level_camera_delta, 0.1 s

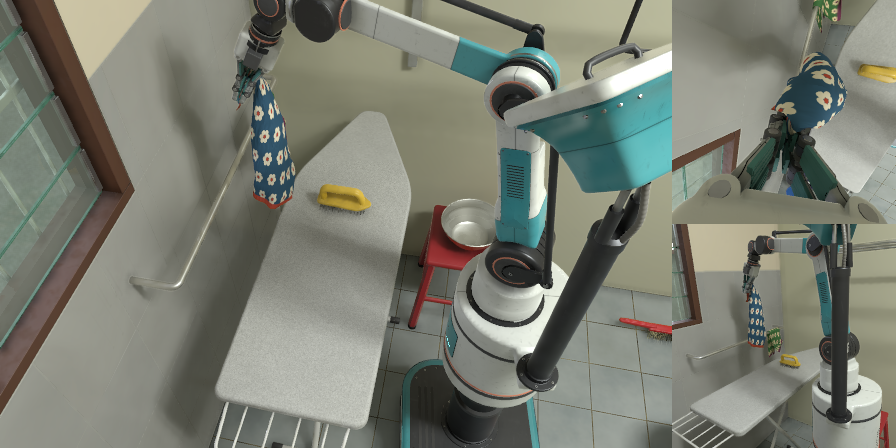R -229 801 1060, -41 91 9, 89 42 -20, 3. Camera 2213, -2 77 64, 100 3 0

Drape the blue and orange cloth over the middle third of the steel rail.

R500500500500500500503
